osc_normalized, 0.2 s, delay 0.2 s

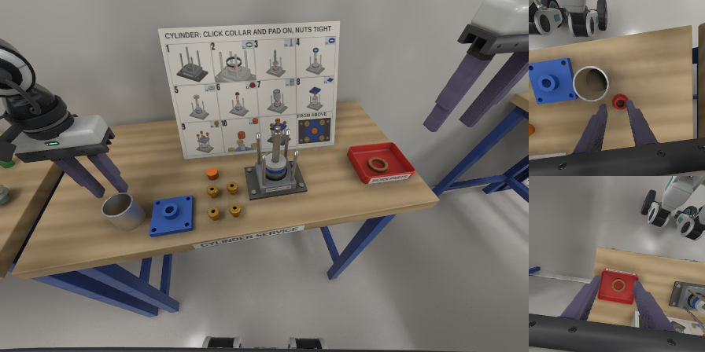R 463 -322 199, 0 0 -100, -19 98 0, 62. L 420 336 48, 0 -1 -100, -19 98 -1, 37. Base. Head 0 50. Camera 147 1 424, 64 1 -77, 1 -100 0

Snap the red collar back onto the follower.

[0.000, 0.000, 0.000, 0.000, 0.000, 0.000, 0.03, 0.000, 0.000, 0.000, 0.000, 0.000, 0.000, 0.42, 0.000, 0.000, 0.000, 0.000, 0.000]
